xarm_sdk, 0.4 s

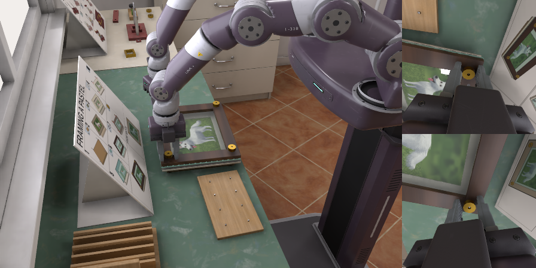R 516 -240 68, 0 0 -100, 93 36 0, 31. L 527 -7 67, 0 0 -100, 100 -2 0, 31. Base. Camera 620 822 792, -17 -77 -62, -98 21 1
right.set_servo_cartesian([515.5, -240.0, 67.6, 179.8, -0.1, 111.3])
right.set_gripper_position(280)
left.set_servo_cartesian([527.1, -7.3, 66.9, -180.0, 0.0, 88.9])
left.set_gripper_position(276)
base.move(0.0, 0.0, 0.0)

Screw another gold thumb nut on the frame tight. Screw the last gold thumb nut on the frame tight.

right.set_servo_cartesian([515.3, -240.7, 68.0, 179.8, -0.2, 134.6])
right.set_gripper_position(0)
left.set_servo_cartesian([527.1, -7.8, 66.9, -179.9, -0.1, 111.7])
left.set_gripper_position(0)
